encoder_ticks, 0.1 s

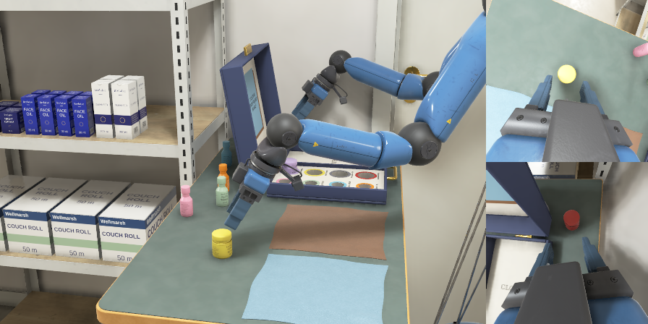R joints 4 27 79 20 -74 -32, 715 -188 115, 55 29 -79, 47 -88 0, 58. L joints 41 26 81 9 -79 -18, 569 587 98, 46 19 -87, 38 -92 0, 57. Torso joints 717. Base. Camera 1 1694 661, 42 -85 -33, -90 -43 -2
2094,2359,2951,2272,1207,1687,58,2510,2346,2972,2154,1151,1848,57,717,0,0,2048

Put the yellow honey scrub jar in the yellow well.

2094,2359,2950,2272,1207,1687,58,2508,2349,2959,2154,1161,1848,57,717,0,0,2048
